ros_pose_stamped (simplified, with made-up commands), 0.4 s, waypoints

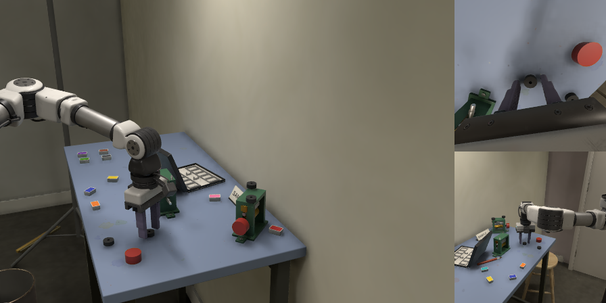R 686 -51 22, 0 0 -100, -87 -49 0, 41. Base. Camera 304 -1002 603, 51 79 -35, 84 -54 0
pose: {position: {x: 0.6855, y: -0.0513, z: 0.0222}, orientation: {x: -0.864, y: 0.504, z: -0.002, w: 0.002}}
gripper: {position: 0.0411}
base: {forward: 0.0000, left: 0.0000, turn_left: 0.000}

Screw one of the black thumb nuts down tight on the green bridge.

pose: {position: {x: 0.6855, y: -0.0513, z: 0.0152}, orientation: {x: -0.864, y: 0.504, z: -0.002, w: 0.002}}
gripper: {position: 0.0011}
base: {forward: 0.0000, left: 0.0001, turn_left: 0.000}
